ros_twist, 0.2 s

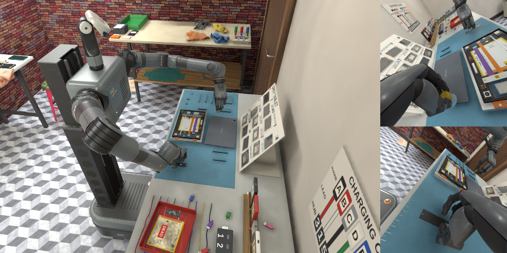R 415 -134 12, 1 0 -100, 19 98 0, 9, tips 18 29 107, 25 64 109, 6 44 74, -13 41 66. L 588 265 80, -1 -4 -100, -32 95 -4, 14, tips 17 -29 123, 25 -59 125, 6 -59 125, -14 -43 56. Base. Camera 608 -926 950, -12 75 -65, 99 14 -1

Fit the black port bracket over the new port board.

right_twist: {linear: {x: 0.000, y: 0.002, z: -0.026}, angular: {x: 0.02, y: 0.04, z: -0.04}}
right_gripper: {position: 0.011}
right_thumb: {thumb_x: -0.005, thumb_y: -0.010, thumb_z: 0.000}
right_index: {index_x: -0.001, index_y: 0.009, index_z: -0.004}
right_middle: {middle_x: 0.000, middle_y: 0.000, middle_z: 0.000}
right_ring: {ring_x: 0.000, ring_y: 0.000, ring_z: 0.000}
left_twist: {linear: {x: 0.000, y: 0.000, z: 0.000}, angular: {x: 0.00, y: 0.00, z: 0.00}}
left_gripper: {position: 0.000}
left_thumb: {thumb_x: 0.000, thumb_y: 0.000, thumb_z: 0.000}
left_index: {index_x: 0.000, index_y: 0.000, index_z: 0.000}
left_middle: {middle_x: 0.000, middle_y: 0.000, middle_z: 0.000}
left_ring: {ring_x: 0.000, ring_y: 0.000, ring_z: 0.000}
cmd_vel: {linear: {x: 0.000, y: 0.000}, angular: {z: 0.00}}
